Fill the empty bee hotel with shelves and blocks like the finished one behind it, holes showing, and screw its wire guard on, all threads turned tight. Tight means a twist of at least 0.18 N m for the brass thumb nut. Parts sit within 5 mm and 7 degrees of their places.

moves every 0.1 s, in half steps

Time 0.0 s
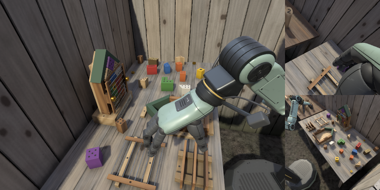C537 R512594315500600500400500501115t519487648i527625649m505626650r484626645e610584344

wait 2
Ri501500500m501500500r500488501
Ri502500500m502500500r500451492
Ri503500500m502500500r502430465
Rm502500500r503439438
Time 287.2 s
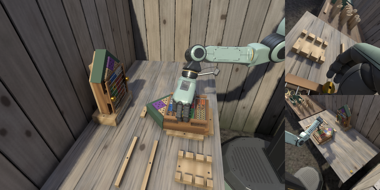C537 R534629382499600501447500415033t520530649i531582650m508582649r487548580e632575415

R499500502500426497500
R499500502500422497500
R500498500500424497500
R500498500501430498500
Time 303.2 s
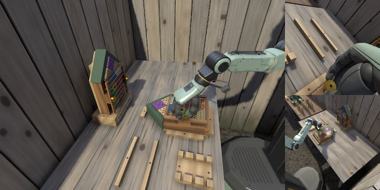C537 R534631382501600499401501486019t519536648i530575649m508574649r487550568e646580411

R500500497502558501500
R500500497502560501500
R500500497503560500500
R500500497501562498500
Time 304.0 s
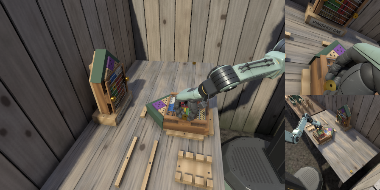C537 R534631382500600499439501579019t519537648i531575650m508574649r487551567e635575399

R498500499501578498500
R498500499501576498500
R498500499501574498500
R498498499502568497500
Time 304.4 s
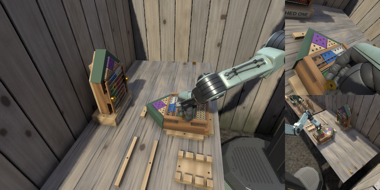C537 R534631382499600500491500600019t519537648i531575650m508574649r487551567e620565391

R500498500500558497500
R498500499500550497500
R500500500500546497500t503509498m499496499
R500498500500540497500t501504499i499498499m500498499
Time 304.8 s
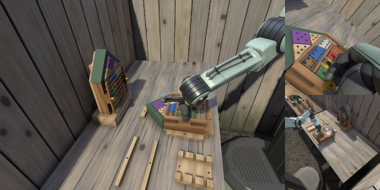C537 R534631382500600500528500596019t520537648i531575650m508574649r487551567e606551386

R500498500500530500500t499500500i500501500m500501500
R499498502500508500500t499499500
R500496500498484499500i500501500m500501500
R500494500498470499500t501499500i500501500m500501500
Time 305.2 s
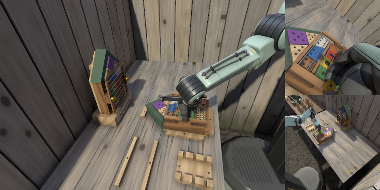C537 R534631382501600499528501596022t519535648i531577650m508576649r487551567e603548385

R500492500500466500500t500498500i500502500m500502500
R500494500502462501500t500496500i500504500m500504500
R500498500502450501500t500497500i500503500m500504500
R502502501500440500500i500503500r500499501
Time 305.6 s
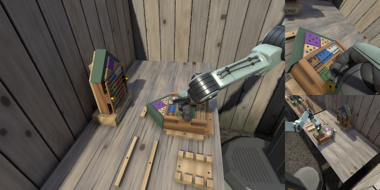C537 R534630381501600500494500600029t519532648i531581650m508580650r487551567e614560388

R502502501499432502500m500502500r500498506
R502500501499424502500t500499500m500502500r500498509
R502500501499420502500r500498509
R500502500499422502500r500499506
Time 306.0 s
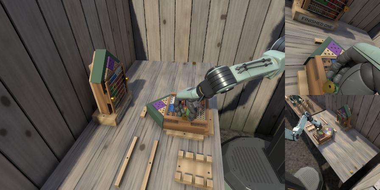C537 R534630382501600500441501580032t519531648i531582650m508582650r487548577e630572396

R500502500499424502500t501499501r500500504
R500500500499426502500r500500502
R500500500499430502500
R500502500499434502500
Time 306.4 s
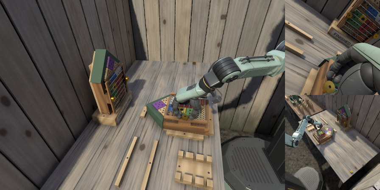C537 R534630382501600500407501537033t520530649i531582650m508582650r487548579e642579405

R499502502499436502500
R499502502497440500500
R500502500497444500500
R498500499497444500500
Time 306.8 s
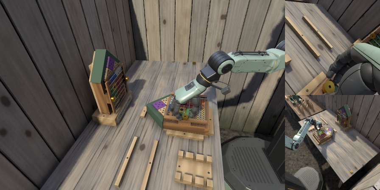C537 R534630382501600500400501498033t520530649i531582650m508582650r487548579e646580410

R498500499497442500500
R500500500497442500500
R500502500498442499500
R499500502500440500500
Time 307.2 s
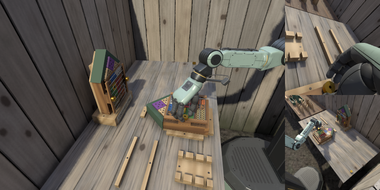C537 R534630382501600500413501450033t520530649i531582650m508582650r487548579e643580413

R499500502500440500500
R500500500498438499500
R500500500498434499500
R500502500498430499500t500503500i500498500m500498500
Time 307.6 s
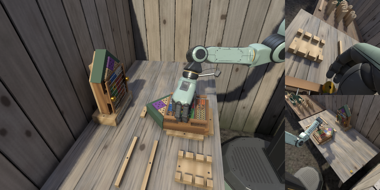C537 R534630382500600500447500415033t520530649i531582650m508582650r487548579e633576415

R499506502498426499500t500506500i500494500m500494500
R497510500498430499500i500491500m500491500
R498506499498456499500t500505500i500495500m500495500
Rt499500500i500495500m500495500
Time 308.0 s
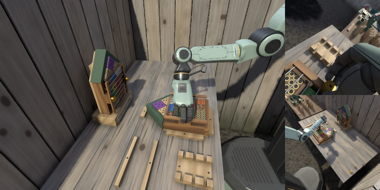C537 R534631382500600499485499401021t520534649i531575650m508575650r487548579e619569416

R503500500501498498500t500505499i499499500m500500499
Rt500510497i499497499m500498499r500500498
R500500500500506500500t501511497r500500496
R500498500500532500500i499497499m500497499
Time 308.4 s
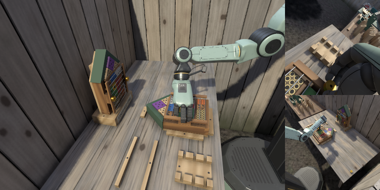C537 R534632382500600499484500401019t520536649i531574650m508575649r487548577e619569416

R503496500503560500500t501511497i499496498m499496498r500500496
R503496500503572500500t501511497i499495498m499495498r500500497
R503498500502572501500t502511497i499494498r500500497
R500496500502570501500t503512497m500494498r500501497
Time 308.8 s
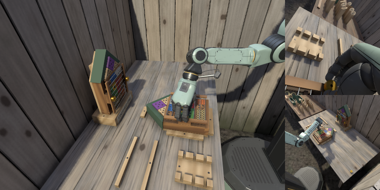C537 R534631382501600501434501425018t519537648i531574650m508575649r487548573e634576415

R500496500502566501500r500501497
R500496500500562503500r500501497
R500496500500560503500
R500496500502558501500t501511497r500501498
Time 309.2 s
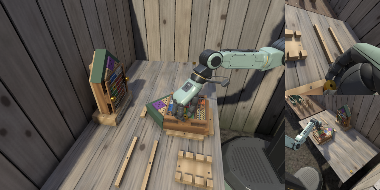C537 R534631382501600500407501463018t520537648i531574650m508574649r487550569e644580413

R500496500502558501500
R500496500502558501500
R500496500502558501500r500502499
R500496500502558501500
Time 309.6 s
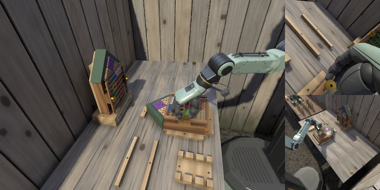C537 R534631382501600500400501506018t519537648i531574650m508574649r487551568e646580410

R502496501502560501500
R500498500500564500500
R500496500500566500500
R502496501503568500500
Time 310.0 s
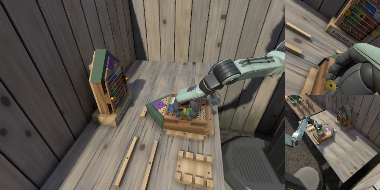C537 R534631382500600500411501547018t519537648i531574650m508574649r487552567e642579405

R500498500503572500500
R500498500500576500500
R502496501500578500500
R502496501501578498500
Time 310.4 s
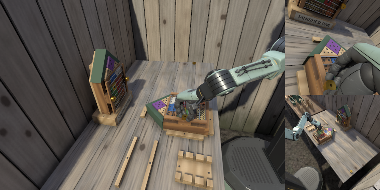C537 R534631382500600500457500590018t520537648i531574650m508574649r487552567e630572396

R502496501501574498500
R502496501500568500500
R502496501500560500500
R500496503501552498500
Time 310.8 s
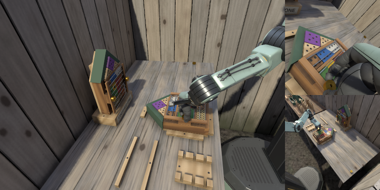C537 R534632382500600501506499600018t520537648i531574650m508574649r487552567e614560388

R500496503501548498500
R502496501500546500500t501509498i499495499m500497499
R502496501498536499500t500503500i500499500m500499500
R502496501498522499500t500501500i500501500m500501500
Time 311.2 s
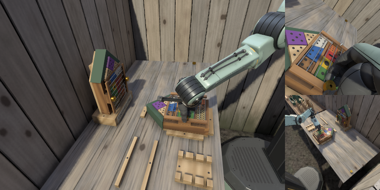C537 R534631382501600501535499594019t520535649i531574650m508574650r487552567e602546385

R502494501500498500500t500500499i500501500
R502494501500478500500t500500499i500502500m500501500
R503494500500468500500m500501500
R500494500500466500500t500498500i500503500m500504500
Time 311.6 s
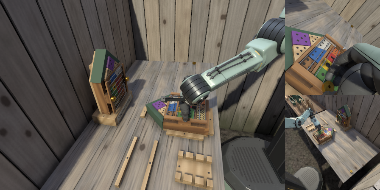C537 R534630382501600501520499598022t520534648i531576650m508575650r487552567e606552386

R500496500500458500500t500495500i500505500m500506500r500498503
R500500500498446499500t500494500i500505500m500506500r500497507
R502502501500436500500t500497500r500497508
R502500501499428502500i500502500r500498508
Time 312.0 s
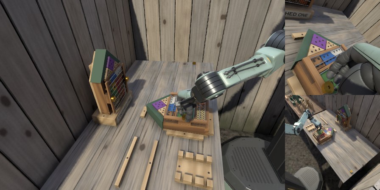C537 R534630382501600501477500597033t519529648i531581650m508582649r487549575e619564390

R503500500499422502500t500501500
R500500500499420502500r500500503
R499502502499422502500r500500502
R499502502499424502500
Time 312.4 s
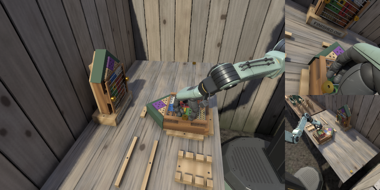C537 R534630382501600501426500567033t520530648i531582650m508582650r487548579e635575400

R500500500499428502500
R500500500497432500500
R500502497497434500500
R498502499499438502500
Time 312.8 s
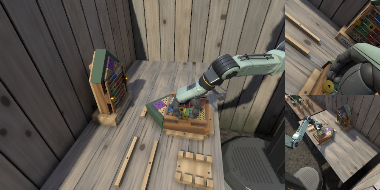C537 R534630382501600501402501521033t520530648i531582650m508582650r487548580e644580407

R500500500497440500500
R500500500497442500500
R497500500497442500500
R499502502498442499500
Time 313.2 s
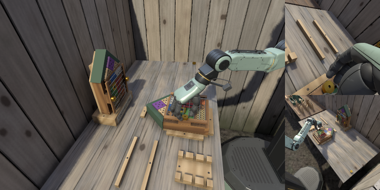C537 R534629382500600501403501477033t520530648i531582650m508582650r487548580e646580411

R500500500498444499500
R500500500498444499500
R497500500498442499500
R499500502498438499500
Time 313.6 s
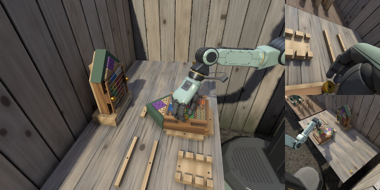C537 R534630382501600501422501437033t520530648i531582650m508582650r487548580e641579414

R500500500498436499500i500499500
R500504500498434499500t500504500i500495500m500496500
R499508502498430499500t500507500i500492500m500493500
R499508502498442499500t500510500i500495500m500491500
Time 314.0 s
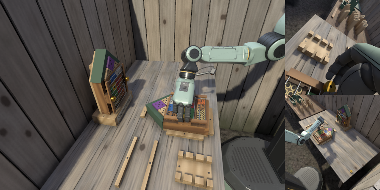C537 R534631382500600500462500407023t520535648i531576650m508577650r487548580e628574416

R500504500498472499500t500504500i500494500m500496500
Rt500499500i500499500m501500500
Rt500504498i499497499m500499499r500500499
Rt500509497i499496498m500496498r500500496
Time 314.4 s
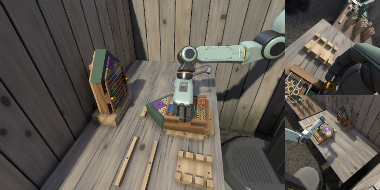C537 R534631382500600500469500405020t520536648i531574650m508576650r487548579e624572416

R500502500501514498500t501515496i499493498m500493497
R500502500503544500500t502517496i499492498m500492497r500500496
R501500498502566501500t501512497i499494499m500494498r500500497
R501500498500570503500t502513496i498494498m499493498r500500497
